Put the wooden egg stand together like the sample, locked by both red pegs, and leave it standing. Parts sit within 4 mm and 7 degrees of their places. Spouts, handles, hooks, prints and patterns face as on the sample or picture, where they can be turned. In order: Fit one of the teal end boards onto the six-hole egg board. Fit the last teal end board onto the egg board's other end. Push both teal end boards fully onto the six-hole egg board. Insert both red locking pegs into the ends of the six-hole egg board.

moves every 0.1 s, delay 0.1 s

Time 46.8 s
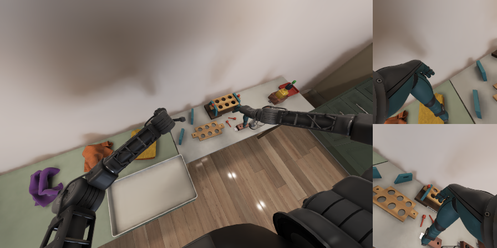C564 R588676345501600500462500592096t515488623i521606624m504606625r487607622e642568273 L473656329501600500539500408096t515512623i521394624m504394625r487393622e419613240

hold
R500502500 L500502500
R500506500e500506500 L500506500e500506500
R500513500e501514499 L500513500e500513500
R500519500e500519500 L500519500e500519500
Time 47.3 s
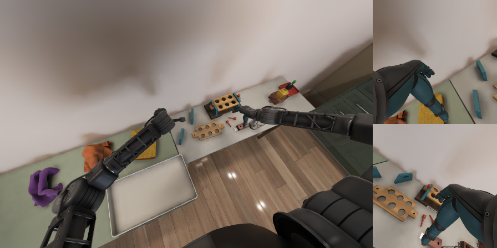C564 R588677345501600500462500592096t515488623i521606624m504606625r487607622e642568273 L473658329501600500539500408096t515512623i521394624m504394625r487393622e419613240

R500524500e498520504 L500523500e500522500
R500527500e497522504 L500526500e501524499
R500525500e499522502 L500524500e501523499
R500521500e500521500 L500521500e500521500
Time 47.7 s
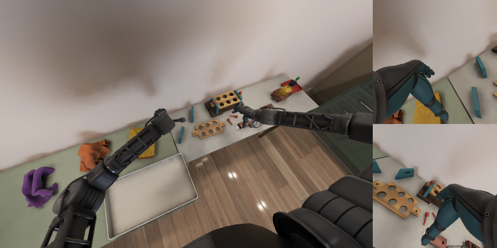C565 R587680345501600500462501592096t515488623i521606624m504606625r487607622e640569274 L472660329501600500539500408096t515512623i521394624m504394625r487393622e419615239

R499519501e500521500 L500520500e499520500
R499521500e500521500 L500521500e500521500
R500522500e500521500 L500521500e500521500
R500521500e500521500 L500521500e500521500
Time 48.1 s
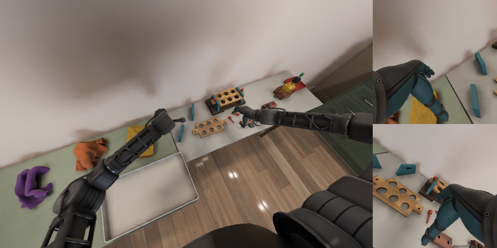C565 R587681337501600500461500592096t515488623i521606624m504606625r487607622e640569266 L472661320501600500539500408096t515512623i521394624m504394625r487393622e419615230

R500521500e500521500 L500521500e500521500
R500520500e500521499 L500520500e500521500
R500520500e500521500 L500520500e500521500
R500520500e500521500 L500520500e500520500
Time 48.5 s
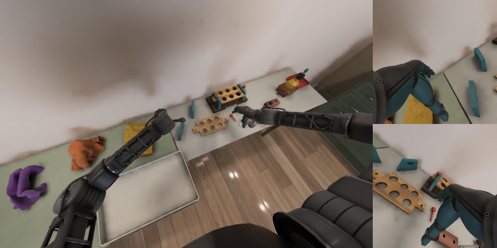C565 R583680341501600500463500593096t515488623i521606624m504606625r487607622e635569269 L468661327501600500538500407096t515512623i521394624m504394625r487393622e413615237

R500520500e500520500 L500520500e500520500
R500520500e500520500 L500520500e500520500
R500517500e501520498 L500517500e499519501
R500512500e503518495 L500511500e499516501
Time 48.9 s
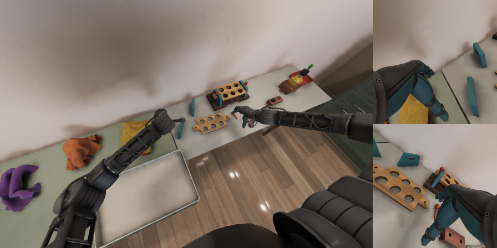C564 R587685346501600500462500592096t515488623i521606624m504606625r487607622e641573275 L473665330501600500539500408096t515512623i521394624m504394625r487393622e419619240

Re502510496 L500505500e499508501
R500501500
hold
hold
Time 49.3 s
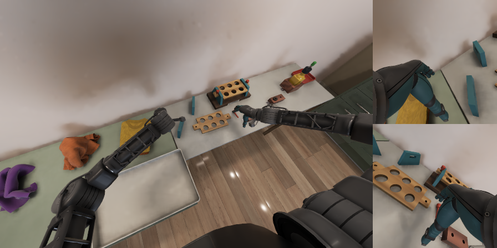C565 R585677344501600500462500592096t515488623i521606624m504606625r487607622e639568271 L471657328501600500539500408096t515512623i521394624m504394625r487393622e416613239

hold
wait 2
R500500499
R501500498501501499500e504509492
R500500497501502498500e507515486
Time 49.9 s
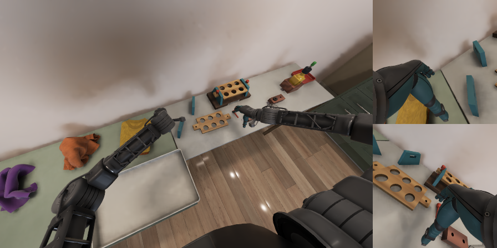C565 R589678347501600500462500593096t515488623i521606624m504606625r487607622e642570274 L474658332501600500538500408096t515512623i521394624m504394625r487393622e419615243

R498501494501502498500e507519484
R495500494501502498500e507522481
R492500492501502498500e505530479
R486499491501501498500e503534478
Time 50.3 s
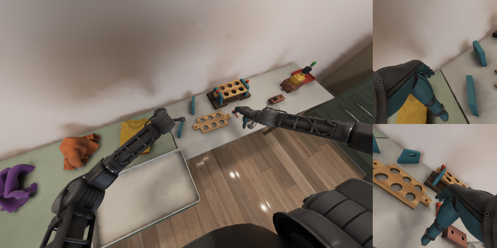C565 R585677341504600501465500594096t515488623i521606624m504606625r487607622e642576264 L471657328501600500539500408096t515512623i521394624m504394625r487393622e416613239

R480499489500500498500e499539479
R473497489e494543481
R467495489498498499500e490546483
R461491489498496500500e484548486
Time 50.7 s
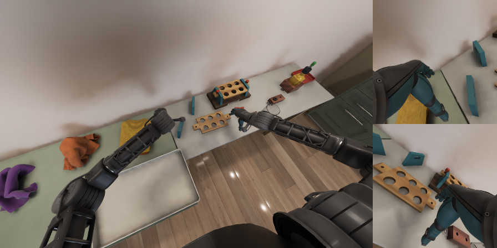C565 R580678341506600501466501594096t515488623i521606624m504606625r487607622e645593259 L474658332501600500538500408096t515512623i521394624m504394625r487393622e419615243

R456487489498494501500e479548489
R453484488498493502500e474546492
R451480489499492502500e471543496
R452477489499490502500e468539499
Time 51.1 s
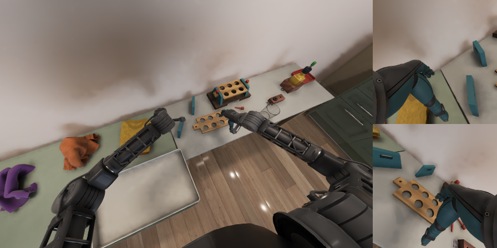C565 R558671332505600498458504591096t515488623i521606624m504606625r487607622e633612250 L471657328501600500539500408096t515512623i521394624m504394625r487393622e416613239

R455476490500490502500e467534502
R459476490500490502500e468529503
R465476490500491502500e471524504
R471478492501492502500e475519504
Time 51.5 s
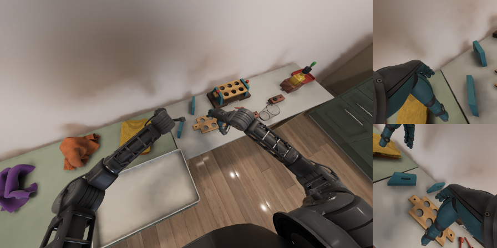C565 R542663332503600499445503584096t515488623i521606624m504606625r487607622e623629255 L474659332501600500538500408096t515512623i521394624m504394625r487393622e420615243

R477483494501493502500e480514504
R484488495500495501500e486509503
R492493497500498501500e492504501
R498497499e497502500
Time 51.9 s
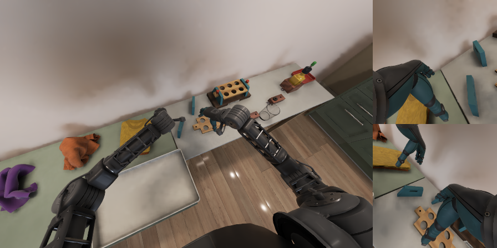C565 R531655329500600500437500577096t515488623i521606624m504606625r487607622e614635256 L474658332501600500538500408096t515512623i521394624m504394625r487393622e420615243

R500500500500500500500
hold
hold
B500499499
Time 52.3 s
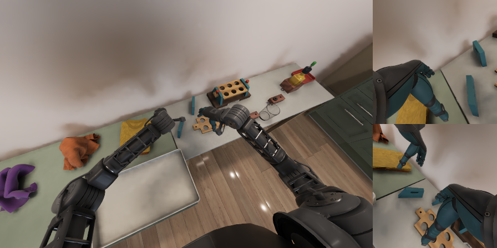C565 R527653324500600500436500577096t515488623i521606624m504606625r487607622e610634253 L471657328501600500539500408096t515512623i521394624m504394625r487393622e416614239

B500495491
B500487478
B500477464
B501468451
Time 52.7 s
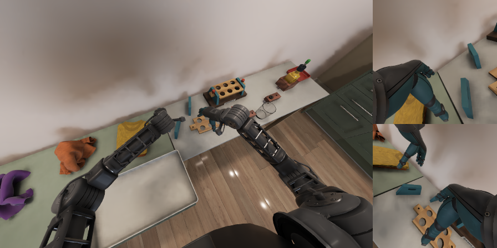C564 R525654325500600500437500578096t515488623i521606624m504606625r487607622e606635254 L469658329501600500538500407096t515512623i521394624m504394625r487393622e412614239

B502462440
B504457432
B507454427
B509454425
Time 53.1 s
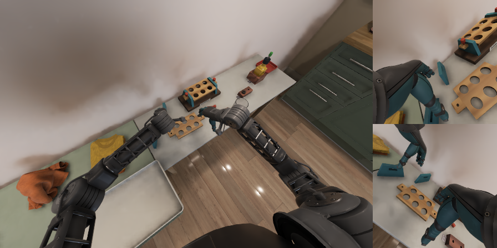C565 R534653323500600500439500579096t515488623i521606624m504606625r487607622e610634250 L478657329501600500535500406096t515512623i521394624m504394625r487393622e417614238

B511456427
B513459432
B513464440
B512472450
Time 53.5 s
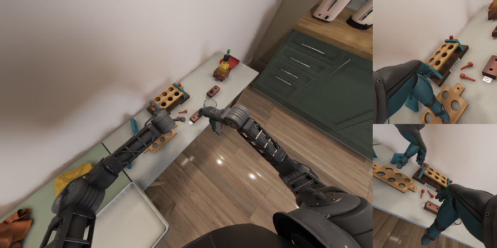C565 R533652326500600500438500579096t515488623i521606624m504606625r487607622e610634252 L477657331501600500536500407096t515512623i521394624m504394625r487393622e417613240

B510480463
B506488477
hold
hold
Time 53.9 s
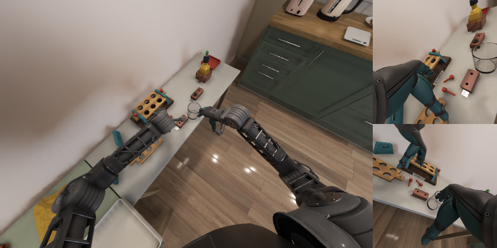C565 R528651325500600500436500577096t515488623i521606624m504606625r487607622e610633253 L471656328501600500539500408096t515512623i521394624m504394625r487393622e417612239

hold
hold
hold
hold
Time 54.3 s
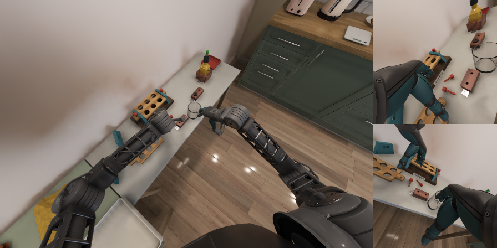C564 R528656324500600500436500577096t515488623i521606624m504606625r487607622e611637252 L472660327501600500539500408096t515512623i521394624m504394625r487393622e418617237

hold
hold
Rr500498500
Ri501500500m501500500r500475500
Ri502500500m502500500r501445484
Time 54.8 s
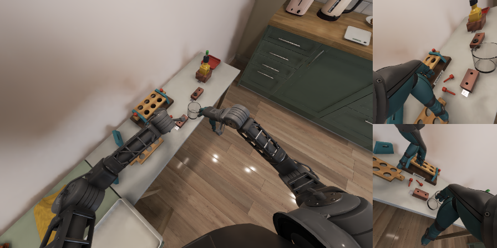C564 R528656324500600500436500577096t515488623i521606624m504606625r487604622e611637252 L472660327501600500539500408096t515512623i521394624m504394625r487393622e418617237

Ri502500500r502442458
Rr502465447
Rr501491466
Rr501499486
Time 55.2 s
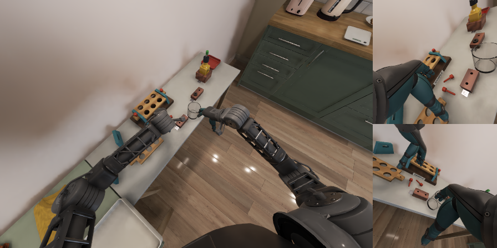C564 R528656324500600500436500577096t515488623i523606624m506606625r489540574e611637252 L472660327501600500539500408096t515512623i521394624m504394625r487393622e418617237

Rr501499496
hold
Li499500500m500508500r500503501
Li497500500m500530494r500525500
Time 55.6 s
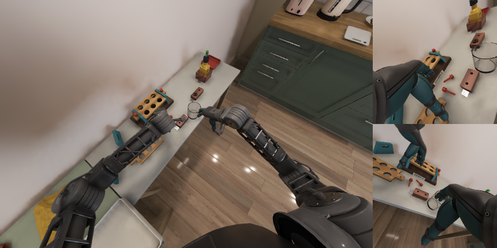C564 R528656324500600500436500577096t515488623i523606624m506606625r490540567e611637252 L472660327501600500539500408096t515512623i521394624m504394625r487393622e418617237

Li495500500m501552474r501555484
Li495500500m502550454r502557458
Lm502528458r502535447
Lm501508477r501510466
